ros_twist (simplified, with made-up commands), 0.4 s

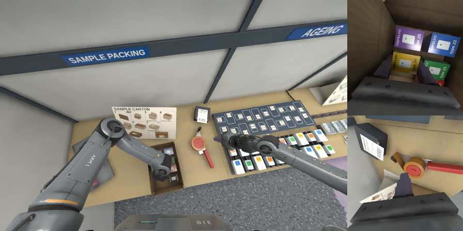R 372 -276 983, 30 41 -86, -82 -34 -45, 0. L 226 101 867, 24 14 -96, 22 -97 -9, 63. Base. Head 0 67. Camera 218 0 1732, 39 0 -92, 0 -100 0

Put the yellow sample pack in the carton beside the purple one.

right_twist: {linear: {x: 0.000, y: 0.000, z: 0.000}, angular: {x: 0.00, y: 0.00, z: 0.00}}
right_gripper: {position: 0.000}
left_twist: {linear: {x: -0.001, y: 0.001, z: -0.011}, angular: {x: 0.00, y: 0.00, z: 0.00}}
left_gripper: {position: 0.078}
cmd_vel: {linear: {x: 0.000, y: 0.000}, angular: {z: 0.000}}
head: {pan: 0.00, tilt: 0.00}
